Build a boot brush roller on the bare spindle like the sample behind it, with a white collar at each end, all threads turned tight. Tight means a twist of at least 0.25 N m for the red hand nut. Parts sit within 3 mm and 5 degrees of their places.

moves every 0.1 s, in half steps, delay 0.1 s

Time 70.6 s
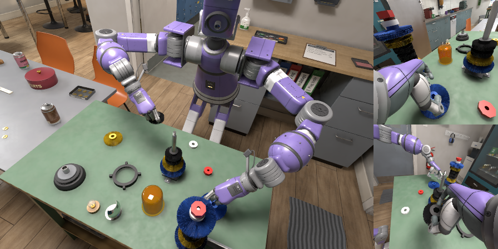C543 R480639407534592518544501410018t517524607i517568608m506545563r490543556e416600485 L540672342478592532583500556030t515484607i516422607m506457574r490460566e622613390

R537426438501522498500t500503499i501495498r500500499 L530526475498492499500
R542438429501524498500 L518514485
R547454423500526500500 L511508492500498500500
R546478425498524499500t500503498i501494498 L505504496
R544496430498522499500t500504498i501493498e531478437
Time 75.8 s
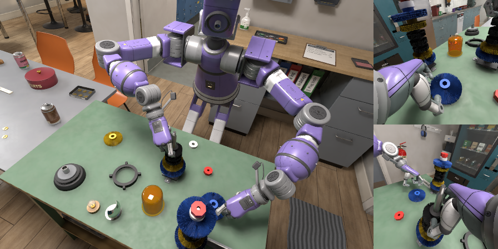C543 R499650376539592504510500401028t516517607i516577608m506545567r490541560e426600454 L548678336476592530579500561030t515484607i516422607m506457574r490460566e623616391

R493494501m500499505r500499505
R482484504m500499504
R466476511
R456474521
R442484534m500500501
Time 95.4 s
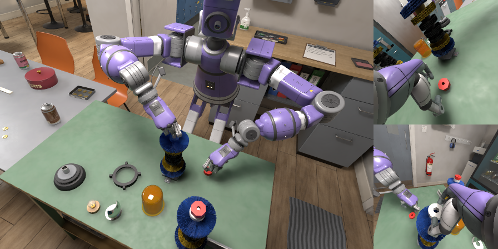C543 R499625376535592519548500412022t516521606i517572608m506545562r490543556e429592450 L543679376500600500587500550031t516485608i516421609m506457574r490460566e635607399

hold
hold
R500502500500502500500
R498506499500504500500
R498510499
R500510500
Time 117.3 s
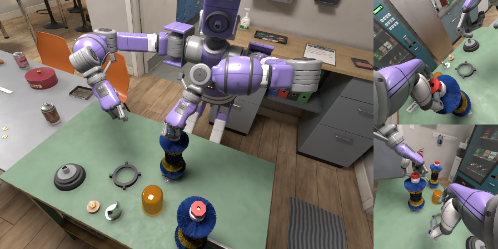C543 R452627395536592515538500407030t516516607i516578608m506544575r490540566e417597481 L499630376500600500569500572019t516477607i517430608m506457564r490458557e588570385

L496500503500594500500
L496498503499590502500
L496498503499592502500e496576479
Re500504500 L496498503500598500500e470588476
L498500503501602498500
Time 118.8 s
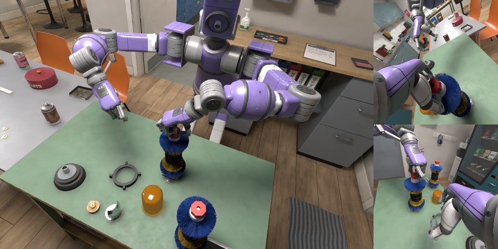C543 R452627395536592515538500408030t516516607i516578608m506544575r490540566e416597481 L498630376500600499600500498030t516485608i516423608m506456565r490458558e594590380

L502498501502406501500t501499499m500500506r500501506
L500500500502406501500m500500505
L501500498500400500500m500500504r500500503
L500500500500392500500
L500500500500386500500m500500502
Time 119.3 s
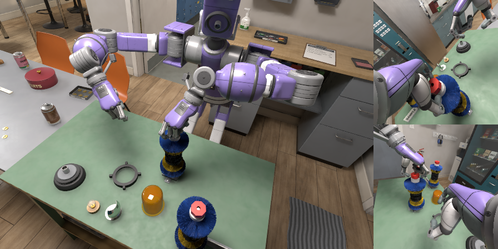C543 R452627395536592515538500408030t516516607i516578608m506544575r490540566e417597481 L499630376500600501564499577032t516485608i516421608m506457573r490460565e592578382

L500500500498388499500
L500500500498386499500e393478518
L501500503501386498500e394480526
L501500503501386498500t500495499i500505500e402472537
L501502503501386498500t501489499i501510500e406468546
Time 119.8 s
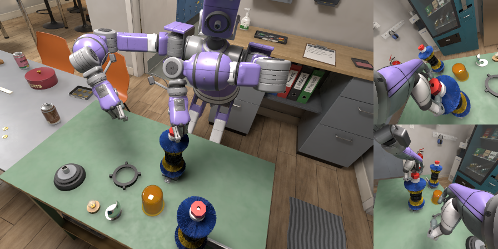C543 R452627395536592515538500408030t516516607i516578608m506544575r490540566e417597481 L499630376499600500467499594031t516485608i516422608m506457575r490460566e567572386

L500500504499408497500t501489499i501510499e427478540
L500500504501452498500t501495500i502512500
L500500500500486500500t500500499i501505498m500500499
Lt500495497i501509495m500500497r500500497
Lt501488495i502512493
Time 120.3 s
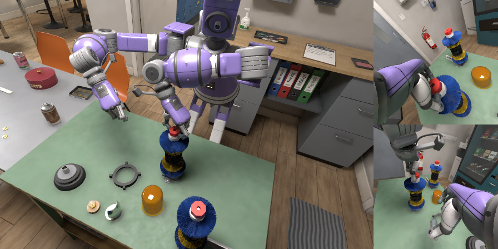C543 R452627395536592515538500408030t516516607i516578608m506544575r490540566e416598481 L499630376500600500423500564023t516480607i517430609m506457574r490460566e553567393

L499500502500518500500i502511495m500500497r500500497
L500498500500552500500t502487497i503514495m500500497r500500497
L498498499500582500500i502514495m500500497e555482487
L498498499500602500500m500500497r500500497
L498500499502608501500e590494479
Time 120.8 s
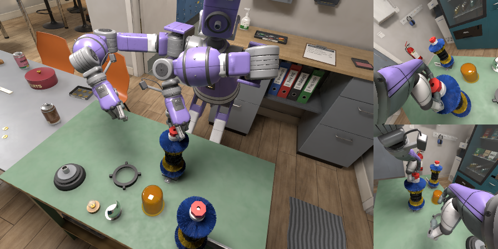C543 R452627395536592515538500408030t516516607i516578608m506544575r490540566e416597481 L499630376500600499458500591020t517478607i517430608m506457569r490460561e559566391

L498500499502610501500t500488496m500500497r500499497
L498498499500612500500e601518479
L497500501500612500500m500500497r500499498
L497500501500610500500
L497500501500602500500m500499498r500499499e575540489
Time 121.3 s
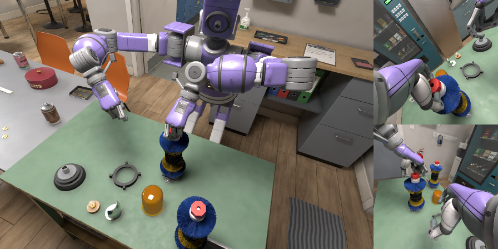C543 R452627395536592515538500407030t516516607i516578608m506544575r490540566e417597481 L499630376500600500556500583020t517478607i517430608m506457565r490458557e585569386

L497500501500600500500
L497498501500596500500
L497498501502590501500
L496498503500592500500e493574480
L497498501500598500500e469588478
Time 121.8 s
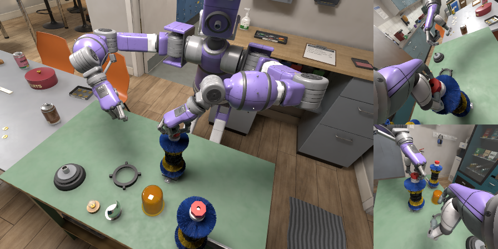C543 R452627395536592515538500407030t516516607i516578608m506544575r490540566e417597481 L498630376500600500599500511020t517478607i517430608m506456563r490458556e597581382

L497500501500602500500
L498500503500596500500
L498500503500576500500t499493498i501507498
L498500503500540500500t500499500i500501500
L499500502499500497500t500501500i500499500
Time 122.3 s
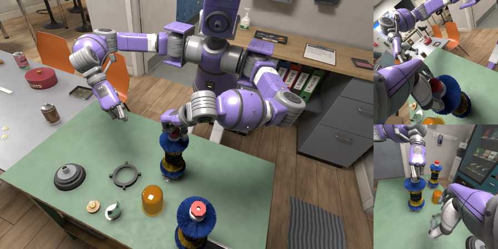C543 R452627395536592515538500408030t516516607i516578608m506544575r490540566e417597481 L498630376499600501578501437021t518478607i517430608m506456563r490458556e585596379

L499502502499464497500t499502500i500499500e529482502
L499502502499436497500t499502499i500498499
L502502501499416497500t499502500
L502502501498404499500t498507502i499492500m500501504r500501503
L500500500500402500500t498506502i499493500m500500506r500501505
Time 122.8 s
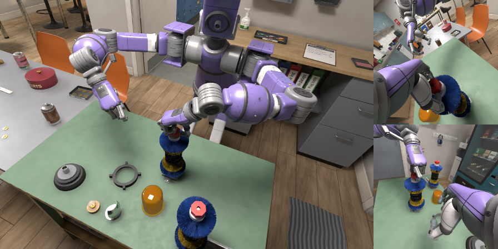C543 R452627395536592515538500408030t516516607i516578608m506544575r490540566e417597481 L498630376500600500598500481026t517482607i517427608m506456563r490458556e592592380

L500498500500404500500t499502500i499496500m500500506r500502506e512450511
L501500498500404500500m500500506r500501506
L502500501500404500500m500501505
L502498501499398502500m500500502r500500503
L501500498500394500500m500500502
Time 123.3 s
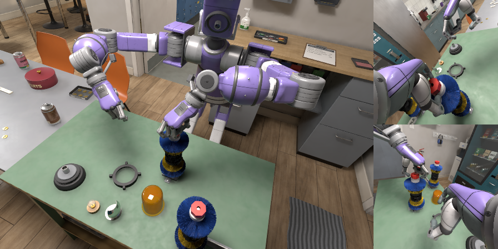C543 R452627395536592515538500408030t516516607i516578608m506544575r490540566e416597481 L499630376501600500576500565032t515485608i516421608m506457573r490460565e594581382

L501500498500390500500
L500500500500388500500e398470514
L499500502500388500500
L501500503501388498500e398478527
L501502503501388498500t501494499i501505500e403470538
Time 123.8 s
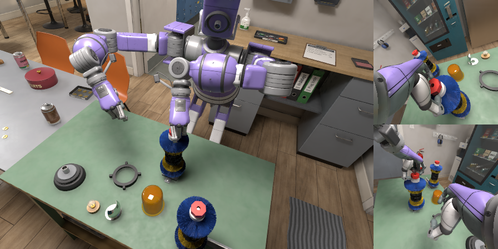C543 R452627395536592515538500408030t516516607i516578608m506544575r490540566e417597481 L499630376499600500485500599032t515485608i516421608m506457574r490460566e571573384

L500502504499386497500t502489499i502511500e407466547
L500500504499412497500t501489499i501511500e429474541
L499498502500458500500t501491499i501512499
L500500500t500502499i500503498
Lt500498498i501507496m500500497r500500498
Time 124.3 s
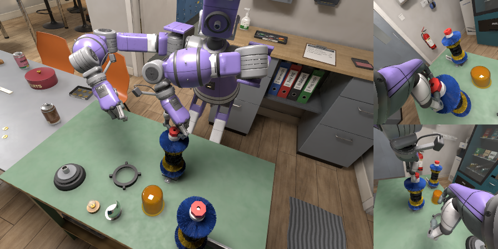C543 R452627395536592515538500408030t516516607i516578608m506544575r490540566e416597481 L499630376500600500423500564019t516477608i517430609m506457574r490460566e552567393

Lt501491496i502511494r500500497
L499500502500520500500t501489497m500500497r500500497
L500498500500554500500t501487496i502514495m500500497r500500497e535482494
L498498499500584500500m500500497r500500497
L498498499500602500500m500500497r500500497
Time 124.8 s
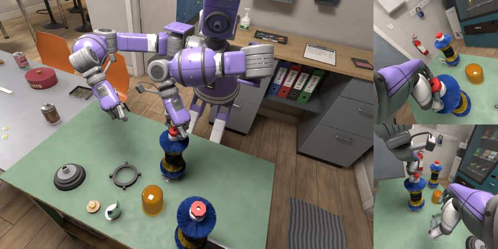C543 R452627395536592515538500408030t516516607i516578608m506544575r490540566e416597481 L499630376500600500443500582019t517477606i517431608m506456570r490460562e556566392

L498498499500608500500m500500497r500500497e592494478
L498500499500612500500
L498500499500610500500m500500497r500499498e601518479
L497500501502612501500
L497500501502610501500
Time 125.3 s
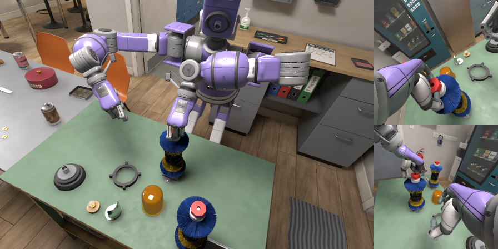C543 R452627395536592515538500408030t516516607i516578608m506544575r490540566e416597481 L499630376500600500539500592018t516477607i517431608m506456565r490459558e579566387

L497500501500602500500m500499498r500499498e570540489
L496500503500596500500
L496500503500594500500
L496498503500592500500
L496498503500594500500e489580478
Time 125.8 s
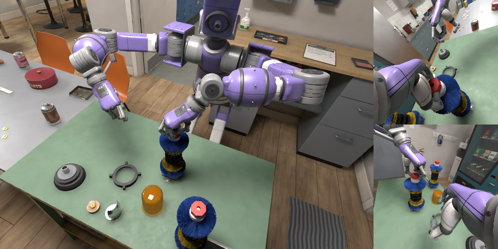C543 R452627395536592515538500407030t516516607i516578608m506544575r490540566e417597481 L499630376500600500597500525019t516477607i517431608m506455563r490458556e596578383

L496500503500600500500e465594476
L498500503500598500500
L498498503501596498500
L498498503501572498500t500494498i501507497e440512496
L498498503501536498500t499500500i500501500
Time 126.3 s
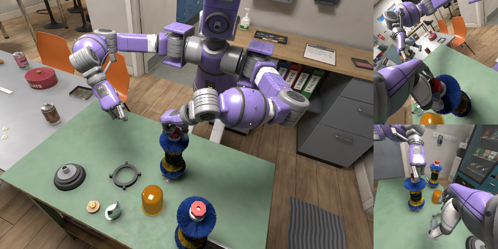C543 R452627395536592515538500407030t516516607i516578608m506544575r490540566e416598481 L498630376499600500582500443019t517477607i517431608m506455563r490458556e587595379

L500498504499496497500t499501500i500499500
L501498503499462497500t499501500i500499500
L499498502499434497500t500502499i500498499
L500500500500414500500t500503499i499498499e557464509
L502500501500402500500t499508502i499491500m500501504r500501504
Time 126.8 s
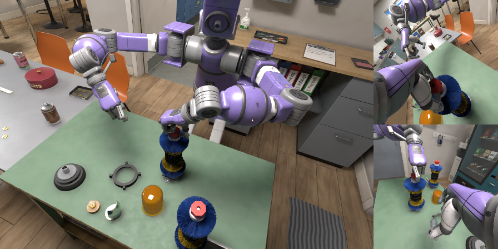C543 R452627395536592515538500408030t516516607i516578608m506544575r490540566e417597481 L498630376500600500594500466024t516480607i517429608m506455563r490458556e589594379

L503500504500404500500t499508502i499493500m500502507r500501505
L502500501500404500500t500504501m500502507r500501505
L501500498500406500500t501499499m500500506r500501506
L500500500500404500500m500499504r500501505
L500498500500398500500t500498499m500499503
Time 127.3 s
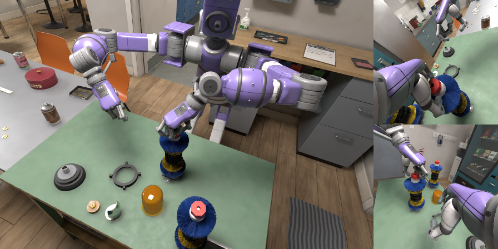C543 R452627395536592515538500408030t516516607i516578608m506544575r490540566e417597481 L499630376500600500586500551032t516486608i516421608m506457572r490460563e596581382

L500498500500392500500
L500500500500386500500r500500501
L502500501498388499500e398474514
L502500501498388499500
L502500501499386497500i500501499e397486525
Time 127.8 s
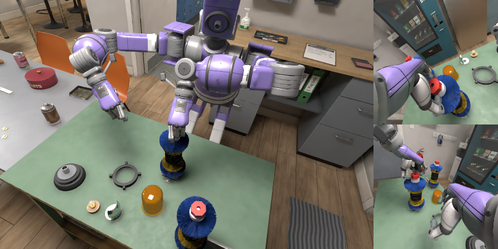C543 R452627395536592515538500408030t516516607i516578608m506544575r490540566e417597481 L499630376499600500504500600032t516485608i516421608m506457574r490460566e576573384

L501502503501386498500t501494499i501506500e401472538
L500500504501386498500t501488499i501511500e408462549
L500498504501414498500i501512500e432474540
L499498502500460500500t500495500i501512500
Lt500501499i501503498
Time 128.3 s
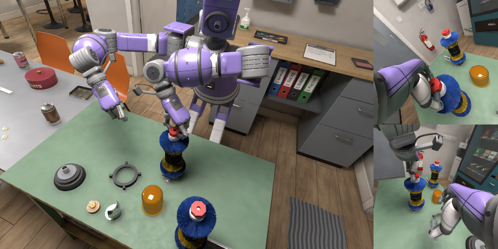C543 R452627395536592515538500408030t516516607i516578608m506544575r490540566e416597481 L499630376500600500424500565020t516477607i517429609m506457574r490460566e553567393

Lt501496497i501507495m500500497r500500497
Lt502489496i502510494
L499500502500524500500m500500497r500500497
L500498500500558500500t501487496i502513495m500500497r500500497
L498498499500588500500m500500497r500500497
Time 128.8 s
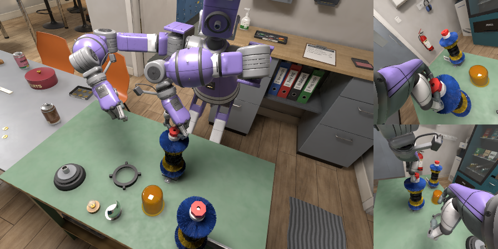C543 R452627395536592515538500408030t516516607i516578608m506544575r490540566e417597481 L499630376500600500432500573019t517477606i517430607m506456570r490460563e554567393

L498498499500604500500m500500497r500500497e579486482
L498498499500610500500m500500497r500500497
L498498499500610500500e600508478
L498498499500610500500m500500497r500499498
L497498501500610500500e598532481
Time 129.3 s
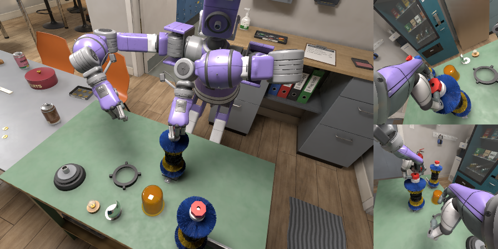C543 R452627395536592515538500408030t516516607i516578608m506544575r490540566e416598481 L499630376500600500522500598019t516477606i517430608m506456566r490460558e575565388

L497498501502608501500
L497498501502602501500m500499498r499499499
L496498503500596500500e546540491
L496498503500592500500
L496498503500592500500t502488496r500498499
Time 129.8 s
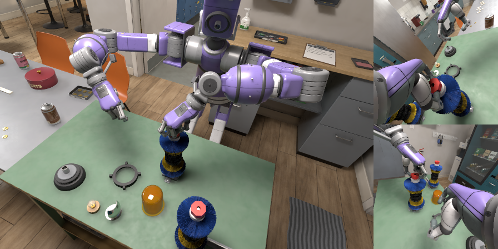C543 R452627395536592515538500407030t516516607i516578608m506544575r490540566e417597481 L499630376500600500592500539019t516477607i517430608m506455563r489458557e595576384

L496498503500596500500e486586476
L496498503500600500500
L498498503500598500500
L497498505500594500500t501489496
L497498505500570500500t500494498i501506498
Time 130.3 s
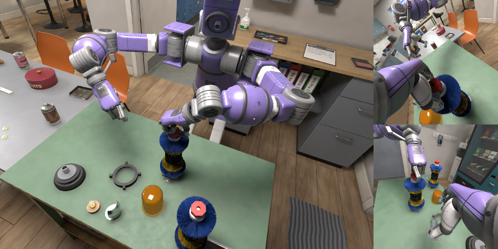C543 R452627395536592515538500407030t516516607i516578608m506544575r490540566e416597481 L498630376500600500589500455019t517477607i517431608m506455562r490456556e591593379

L498500503500534500500t499500500i500500501
L500500504499492497500t499501500i500499500
L501502503499458497500t499502499i500499499
L501502503499430497500t500502499i500498499e550476505
L502502501501412498500t500503500i499496500
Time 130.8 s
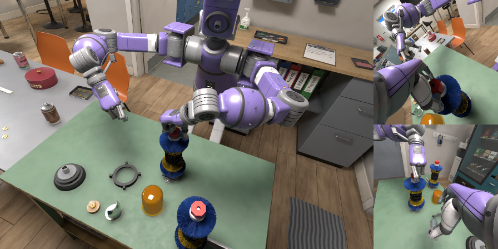C543 R452627395536592515538500408030t516516607i516578608m506544575r490540566e417597481 L498630376500600500588500453023t516480607i517429608m506455562r490456556e587595379

L502500501500402500500t498507502i499492500m500501505r500502504
L502502501500404500500t498507502m500502507r500503506e532450513
L500498500500404500500t500503500m500502507r500503507
L502500501500404500500t501499499m500500506r500501505
L502500501500404500500m500499505r500500504
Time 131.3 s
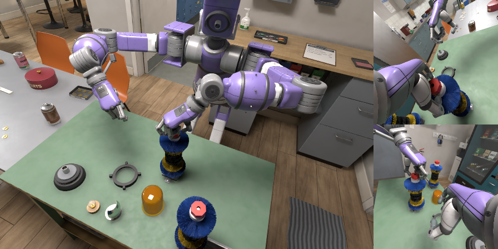C543 R452627395536592515538500408030t516516607i516578608m506544575r490540566e417597481 L498630376501600500593500537033t515487608i516421608m506458570r490460563e596584382

L501500498500398500500
L500500500500392500500
L500498500500388500500
L500498500498388499500e398474514
L500500500498384499500
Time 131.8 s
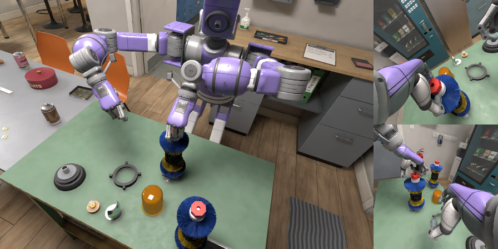C543 R452627395536592515538500408030t516516607i516578608m506544575r490540566e417597481 L499630376499600501522500598032t516485607i516421608m506456574r490459565e581575383

L501500503499386497500t500499500i500502500e398482527
L500502504501388498500t501493499i501507500e402470539
L500500504501390498500t501488499i501512500e412464547
L501498503501420498500i501512500
L499498502500466500500t500496500i500502500
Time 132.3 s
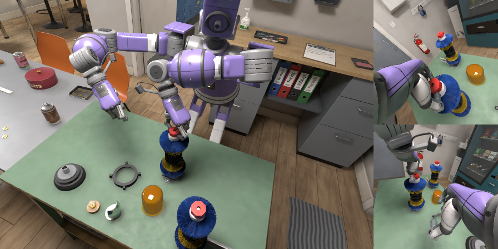C543 R452627395536592515538500408030t516516607i516578608m506544575r490540566e417597481 L499630376500600500429500570021t516478607i517428608m506456574r490459565e556568391

L500500500500492500500t500498498i501504497m500500499r500500499
Lt501493497i502509495m500500497r500500497
L500500500500502500500t501490496i502511494
L500500500500526500500m500500497r500500497e516486500
L501498498500562500500t501488496i502513495m500500497r500500497
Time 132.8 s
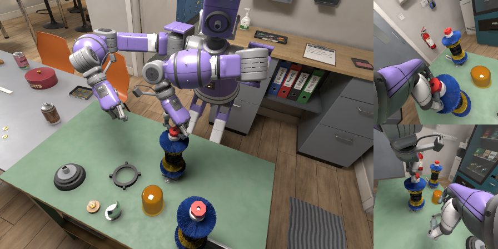C543 R452627395536592515538500408030t516516607i516578608m506544575r490540566e417597481 L499630376500600500425500566019t516477606i517430607m506456571r490459563e553569392

L501498498500590500500t502488497i502513496m500500497
L499498497500604500500m500500497r500499497e580490480
L498498499500610500500m500500497
L498498499500610500500e600510478
L497500498502612501500m500500497r500499498
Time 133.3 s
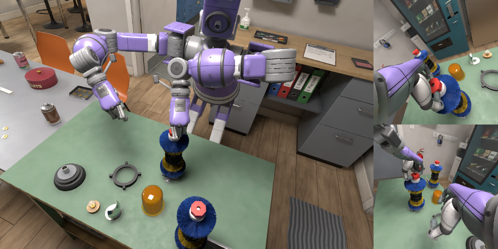C543 R452627395536592515538500408030t516516607i516578608m506544575r490540566e417598481 L499630376500600500503500600019t517477606i517430608m506456566r490458558e570565388

L497500501502612501500e599534482
L497500501500610500500
L496500503500604500500m500499498r500499499
L496498503500596500500e546540491
L496498503500592500500
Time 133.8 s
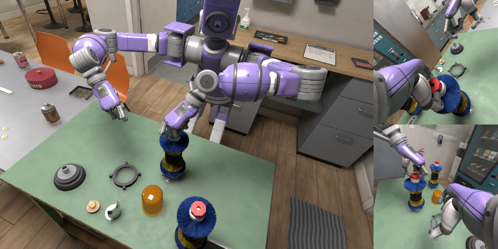C543 R452627395536592515538500407030t516516607i516578608m506544575r490540566e416597481 L499630376500600500585500553020t517477607i517430608m506456563r490457556e594575384

L496498503500594500500
L496498503500596500500e483586477
L496500503500598500500
L498500503500598500500
L497498505500594500500t501489496i502511495
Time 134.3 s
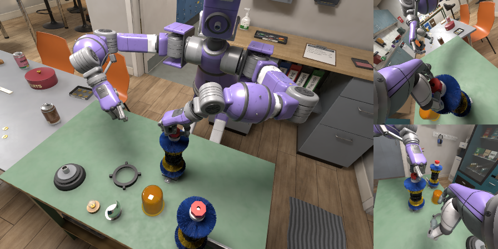C543 R452627395536592515538500407030t516516607i516578608m506544575r490540566e416598481 L498630375500600500595500469020t517478607i517431608m506455562r490457556e593592380

L499498506501566498500t500495498i501505498
L500496504t499500500i500500501
L500496504501488498500t499501500i500499500
L500498504498456499500t499502500i500499500e533482502
L501500503499428497500t500502499i500498499
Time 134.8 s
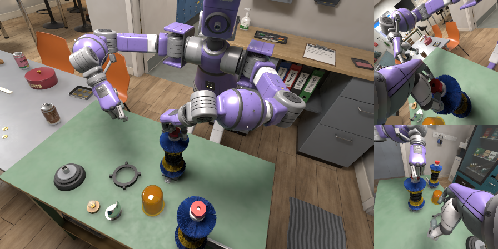C543 R452627395536592515538500408030t516516607i516578608m506544575r490540566e416598481 L498630376499600500583501444022t516479608i517429608m506455562r490457556e584596379

L502500501499410497500t500503499i499496499
L503502499500404500500t498507502i499493500m500501505r500502504
L500500500499406502500t499507502m500501506r500501505e527450513
L500500500500404500500t500503501m500499507r500501505
L502498501500404500500t501499499m500500506r500501505
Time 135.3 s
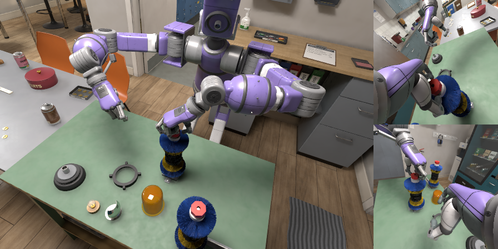C543 R452627395536592515538500408030t516516607i516578608m506544575r490540566e417597481 L498630376500600499598500521033t515487609i516422608m506456567r490458560e596587381

L502498501500400500500m500500505r500501504
L500500500500396500500r500501503
L501500498500392500500m500500502r500501502
L500500500500386500500
L500500500500386500500e396478513
